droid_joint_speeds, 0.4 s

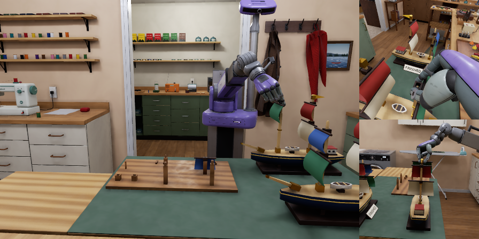R joints -19 108 114 25 -67 14, 659 336 278, -14 52 -84, 96 27 0, 0, tips 15 36 121, 16 62 122, 7 32 70, -8 28 64, -17 31 56. Torso joints 615. Base. Camera 1688 287 406, -92 -33 -20, -34 94 0

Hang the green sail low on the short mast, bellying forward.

[0.00, -0.04, -0.009, 0.01, 0.04, -0.02, 1.00, 0.000, 0.000, 0.000, 0.000, 0.000, 0.000, 0.000, 0.000, 0.000, 0.000, 0.000, 0.000, 0.000, 0.000, 0.000, 0.000, 0.000, 0.000, 0.000]
